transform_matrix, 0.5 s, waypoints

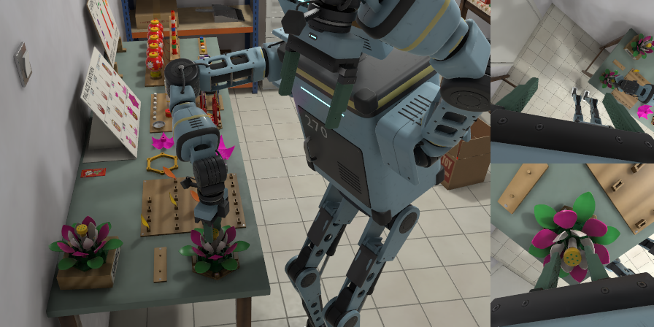R 431 -60 103, 0 0 -100, -81 -58 0, 40. L 445 318 688, 21 0 -98, 0 -100 0, 110. Base. Camera 898 867 1084, -42 -69 -59, -85 52 0
right matrix: 0.584 -0.811 -0.004 0.431 -0.811 -0.585 0.004 -0.060 -0.006 0.001 -1.000 0.103; gripper: 0.040
left matrix: 0.978 -0.001 0.209 0.445 -0.001 -1.000 -0.001 0.318 0.209 0.000 -0.978 0.688; gripper: 0.110
base: 0.000 0.000 0.000

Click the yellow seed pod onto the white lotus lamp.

right matrix: 0.585 -0.811 -0.007 0.430 -0.811 -0.585 0.005 -0.059 -0.008 0.003 -1.000 0.131
left matrix: 0.977 -0.001 0.214 0.446 -0.001 -1.000 -0.001 0.318 0.214 0.001 -0.977 0.688
